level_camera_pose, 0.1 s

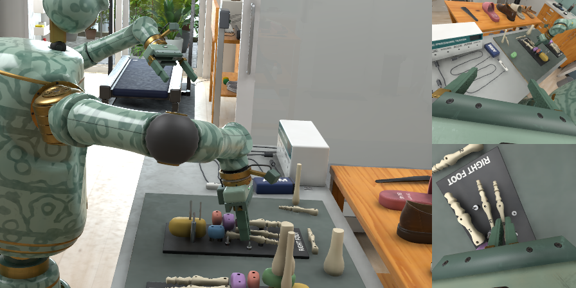R 98 590 1306, 21 98 -4, -18 0 -98, 7. L -89 357 1880, 58 57 -59, -67 -9 -74, 110. Base. Camera 635, 2 28 96, 100 -6 0
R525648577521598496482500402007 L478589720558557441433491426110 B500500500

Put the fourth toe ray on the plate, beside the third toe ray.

R525648576521598496482500402022
